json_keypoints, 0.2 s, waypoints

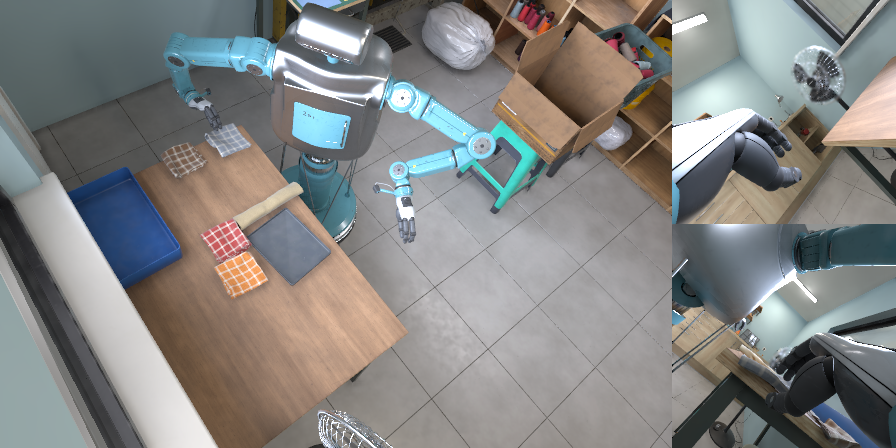R 110 -405 13, 52 63 -58, 36 45 82, 31, tips 15 24 124, 21 69 125, 4 69 126. L 426 379 114, 59 26 -77, -70 -31 -64, 28, tips 15 -25 125, 21 -68 125, 4 -68 125. Base. Camera 1244 135 1505, -50 0 -87, -23 97 13
{"right": {"points": [47.6, -481.2, 81.8, 100.4, -416.9, -8.2, 118.9, -394.0, 33.3], "thumb": [15.2, 23.6, 124.3], "index": [20.9, 69.5, 125.5], "middle": [4.1, 69.4, 125.7]}, "left": {"points": [356.0, 347.6, 205.7, 409.5, 371.2, 98.3, 443.1, 386.1, 129.0], "thumb": [14.6, -25.4, 124.5], "index": [20.9, -68.2, 125.1], "middle": [4.2, -68.4, 125.2]}, "base": [0.0, 0.0, 0.000]}

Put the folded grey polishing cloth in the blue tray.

{"right": {"points": [55.9, -471.0, 84.9, 107.0, -408.1, -7.3, 126.3, -384.6, 33.7], "thumb": [15.3, 23.4, 124.3], "index": [20.8, 69.6, 125.5], "middle": [4.1, 69.5, 125.7]}, "left": {"points": [356.0, 347.6, 205.8, 409.5, 371.2, 98.2, 443.3, 386.1, 129.1], "thumb": [14.8, -24.8, 124.5], "index": [20.8, -68.3, 125.1], "middle": [4.2, -68.5, 125.1]}, "base": [0.1, 0.0, 0.001]}
